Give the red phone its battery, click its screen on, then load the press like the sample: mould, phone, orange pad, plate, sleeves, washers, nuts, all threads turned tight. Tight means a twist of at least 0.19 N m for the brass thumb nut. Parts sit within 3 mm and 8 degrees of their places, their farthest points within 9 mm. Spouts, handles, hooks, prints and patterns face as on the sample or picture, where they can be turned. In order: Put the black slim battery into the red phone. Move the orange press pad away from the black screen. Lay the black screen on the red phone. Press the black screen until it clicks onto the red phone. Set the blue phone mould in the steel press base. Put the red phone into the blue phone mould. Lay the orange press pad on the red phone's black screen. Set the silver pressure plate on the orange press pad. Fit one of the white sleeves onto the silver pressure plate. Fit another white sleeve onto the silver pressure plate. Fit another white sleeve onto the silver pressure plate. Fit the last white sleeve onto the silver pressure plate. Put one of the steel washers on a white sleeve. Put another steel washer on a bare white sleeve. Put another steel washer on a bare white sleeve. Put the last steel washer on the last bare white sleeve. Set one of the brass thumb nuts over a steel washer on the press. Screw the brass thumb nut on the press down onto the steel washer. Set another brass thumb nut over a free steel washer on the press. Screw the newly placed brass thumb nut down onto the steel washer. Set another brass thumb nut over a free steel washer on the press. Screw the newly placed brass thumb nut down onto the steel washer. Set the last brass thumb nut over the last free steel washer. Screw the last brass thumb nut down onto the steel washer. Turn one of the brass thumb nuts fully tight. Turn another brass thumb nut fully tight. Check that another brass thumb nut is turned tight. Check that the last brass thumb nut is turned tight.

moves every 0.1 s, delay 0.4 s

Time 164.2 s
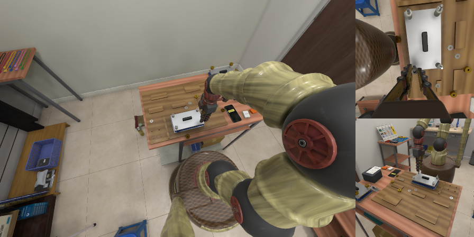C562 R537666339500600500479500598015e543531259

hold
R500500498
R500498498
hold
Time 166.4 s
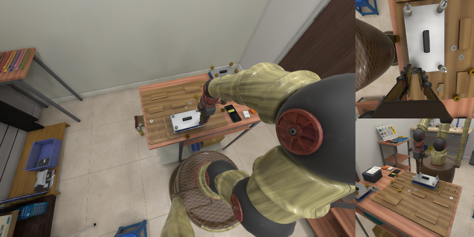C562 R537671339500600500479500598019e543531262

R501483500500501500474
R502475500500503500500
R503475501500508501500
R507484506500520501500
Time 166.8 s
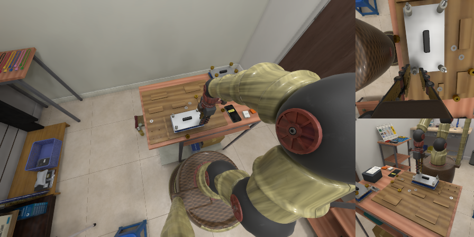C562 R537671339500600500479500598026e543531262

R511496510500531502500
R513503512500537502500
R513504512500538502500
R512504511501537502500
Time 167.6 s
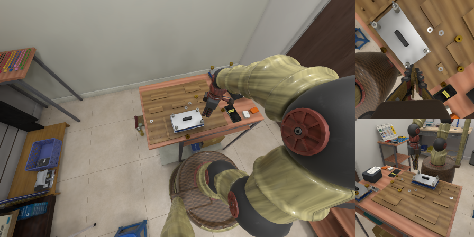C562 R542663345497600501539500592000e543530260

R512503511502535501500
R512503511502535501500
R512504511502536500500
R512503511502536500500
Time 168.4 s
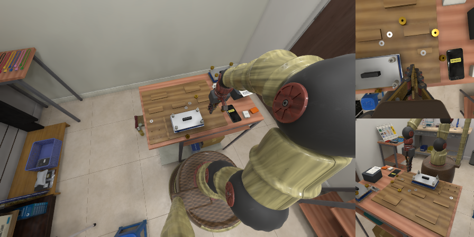C562 R551667355499600508599500513000e544531268

R512503511502536499500
R512503511502536499500
R512503510502536499500
R512503511502536498500
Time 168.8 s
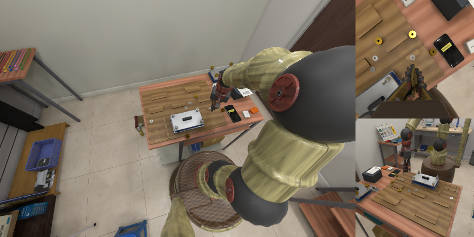C562 R556669360504599511593500463000e545532273

R512504510501536498500
R511509509501534498500
R510513509501529498500
R506516505501519499500
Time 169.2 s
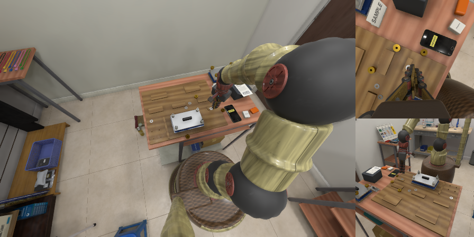C562 R561671364511599509562500422000e546534279

R503515502501509499500
R501509499
hold
R500499499
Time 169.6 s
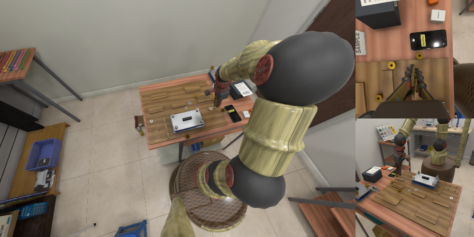C562 R565676369516599503522500402000e546537288

R500499499500500500500
hold
hold
hold
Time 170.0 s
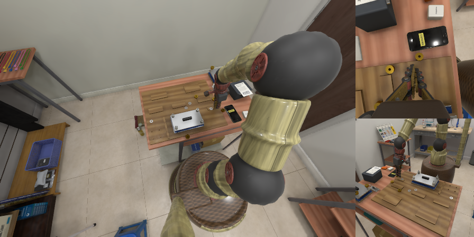C562 R566680369517598503518500402000e547538291

R500498499
hold
hold
hold
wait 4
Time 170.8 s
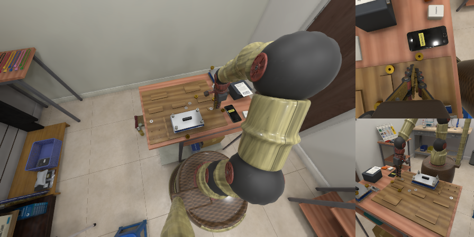C562 R566680369517598503517500402000e547538292

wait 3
R499500499
R500501499500499500500
R500503500500498500500
R500505500500497500500
R500505500
R500503499
R498500499
R495499498
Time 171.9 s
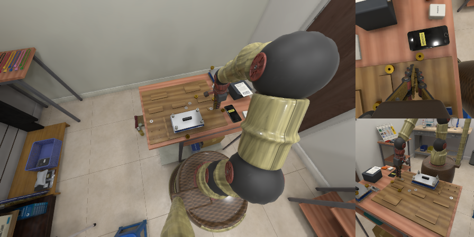C562 R566681369517598503519500402000e547539292

R493499497
R492500497
R492500497
R491500498
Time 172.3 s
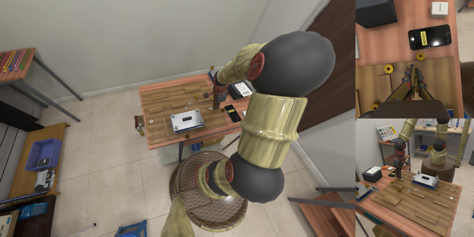C562 R565683369517598503521500402000e547540293

R492500498
R494500498
R497500498
hold
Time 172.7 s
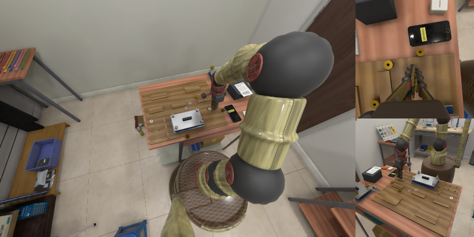C562 R562683368517598504521500402000e546539293

hold
R501498499
R502497499500499500528
R501493499500497501500
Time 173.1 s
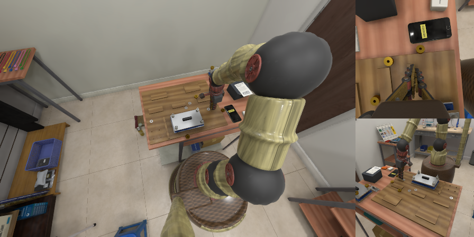C562 R560683368517598504521500402000e545539293

R499490498500494501500
R497491498500485502500
R494495497499476503500
R493497497498471504500
R493497497497469504500
R493497497497468504500
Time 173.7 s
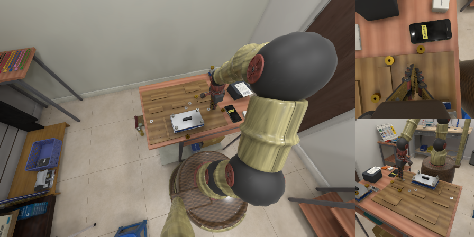C562 R560681368516599504525500403000e545538291

R493497497497468503500
R493497496497468503500
R493497496496468503500
R493497497496469502500
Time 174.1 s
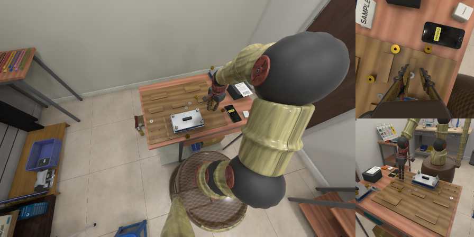C562 R557679367509599507559500420028e546537288

R494498497496471502500
R495500497497478501500
R497501498498487501500
R499500498499494500500
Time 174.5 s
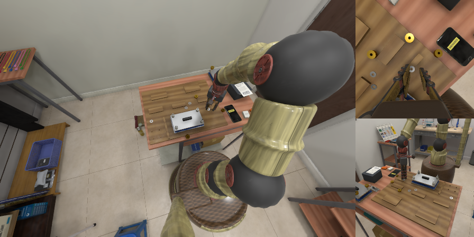C562 R554679366502600504589500455028e546536288

hold
hold
hold
hold
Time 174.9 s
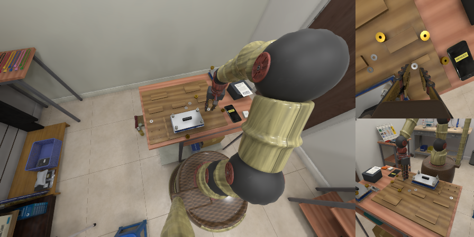C562 R552679365500600500599500485028e546537290

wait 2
R500501499
R500504499
R500506499
R500507499
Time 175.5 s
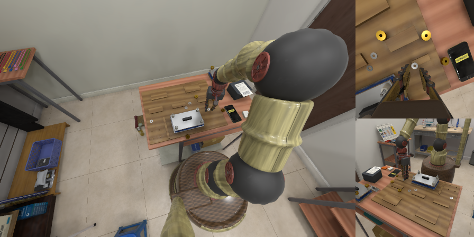C562 R552679365500600500599500487028e546537290

R500506499
R500504499
hold
hold
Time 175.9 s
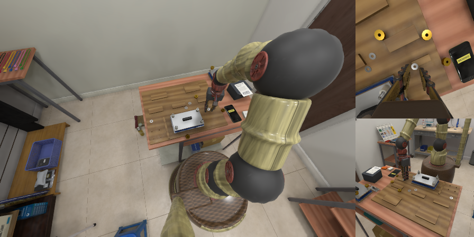C562 R552681365500600500599500486028e546537291

R500499499500500500490
hold
hold
hold
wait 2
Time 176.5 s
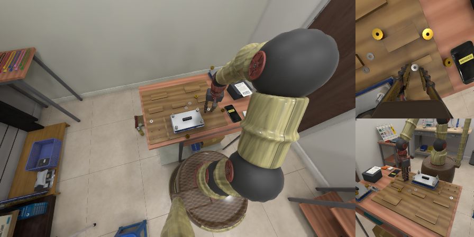C562 R552683365500600500599500486028e546538293

hold
hold
hold
hold
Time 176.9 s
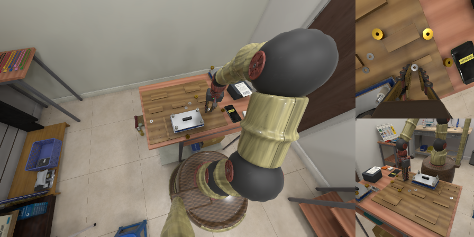C562 R552683365500600500599500487020e546538293

R501491499
R500481499
R499465499
R495455497
R482457495
R468468492
R457482490
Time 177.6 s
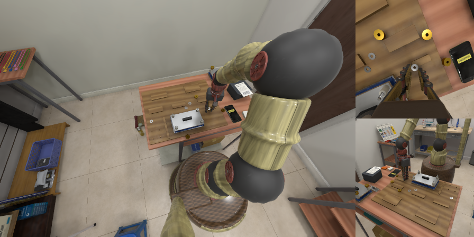C562 R552680365500600500599500487020e546537290

R456494489
R468502491
R482506495
R494505497
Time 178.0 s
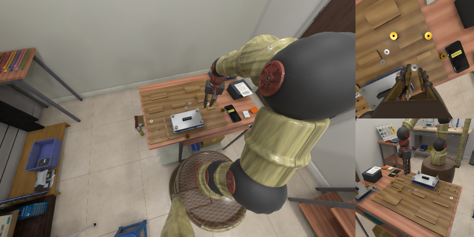C562 R545664363500600500599500486020e543532279

hold
R501499499
hold
hold
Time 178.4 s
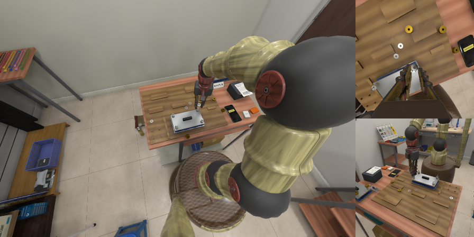C562 R532663360501600500599499486020e541532277

hold
hold
hold
hold
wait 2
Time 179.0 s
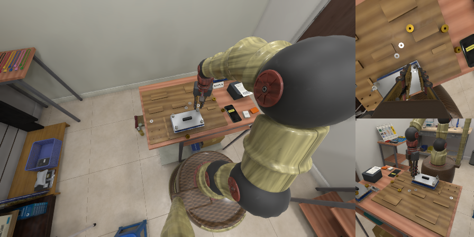C562 R531665360500600500599500487020e541532277

R500499497
R500499495
R500500492
R500500490499500500500
R500500491
R500500495499500501500
R501501497
R501501499
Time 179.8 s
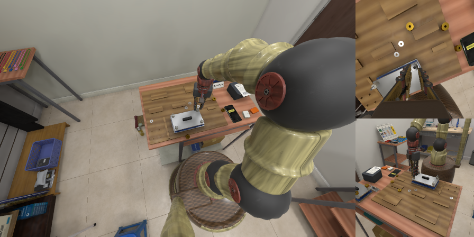C562 R531665358500600500599500486020e541532276

R501501499
R501502499
R501504499
R501506499
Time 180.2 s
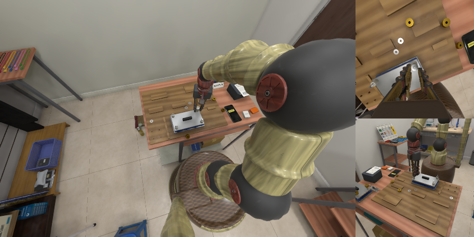C562 R531666356499600498599500486020e541532275

R501506499
R501504499500500500507
R500502499
hold
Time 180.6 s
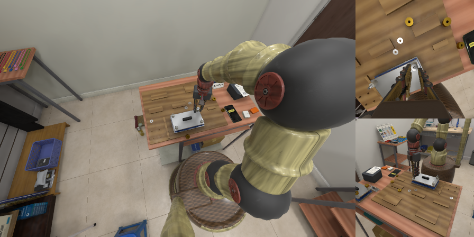C562 R531668356499600498599500486020e541532276

R501499499
hold
hold
hold
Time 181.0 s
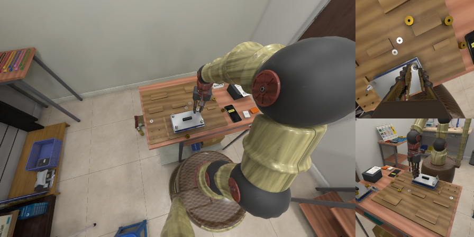C562 R531670356500600498599500486023e541533278

R501491500
R500484500501499500473
R499478502502497500500
R498479505502494500500
R495490514504486500500
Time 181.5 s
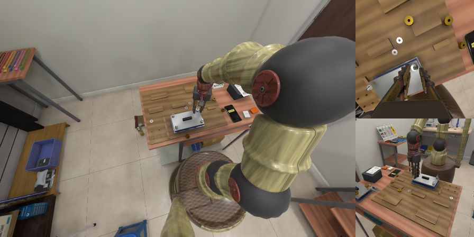C562 R531670356500600498599500486027e541533278

R491503523507477500500
R487510528510471501500
R486510530511468502500
R486510530511467503500
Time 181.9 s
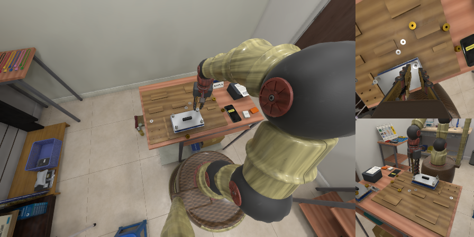C562 R530662358500600501600500493018e541531274

R486510531511467505500
R486511530510467507500
R487512530509468507500
R488518526508472507500
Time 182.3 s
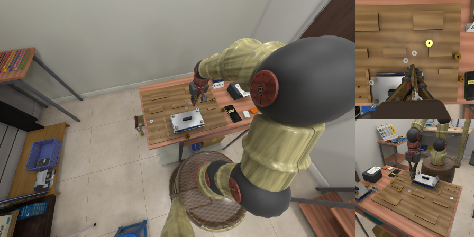C562 R524666370495599513594500534000e540533278

R490523521506478506500
R494522512504486504500
R498517504
R500508499
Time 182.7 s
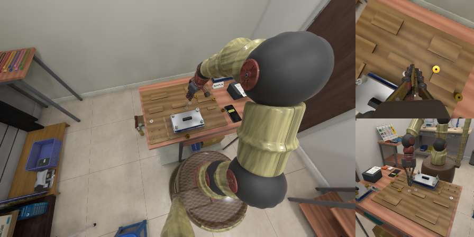C562 R518672382479596519569500573000e540537288

R501502498
R501498500
hold
hold
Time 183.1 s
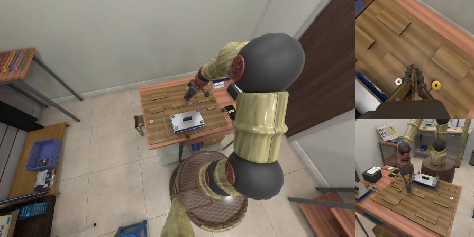C562 R515681386472594519555500583000e541542297

hold
hold
hold
hold
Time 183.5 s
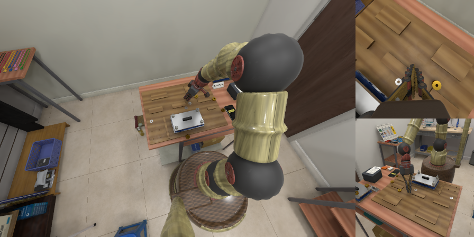C562 R515681387472594519556500583000e541543298

R500500499
R500502499
R500504499
R500505500
R500505499
R500503499
R502501498
R504499497
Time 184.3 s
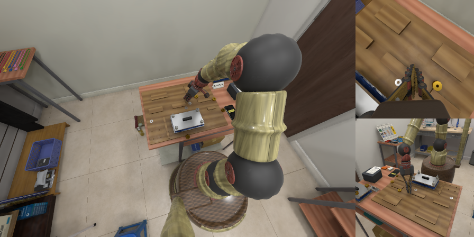C562 R515682387472594519556500583000e541543299

R509499493
R513499490
R516499488
R518500487
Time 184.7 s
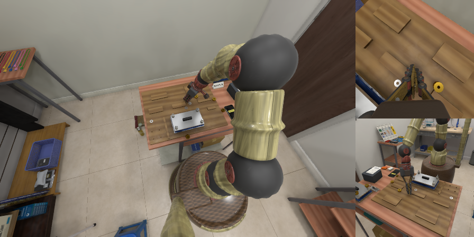C562 R515684387472594519556500583000e541544300

R519500487
R519500487
R519500486
R519500486
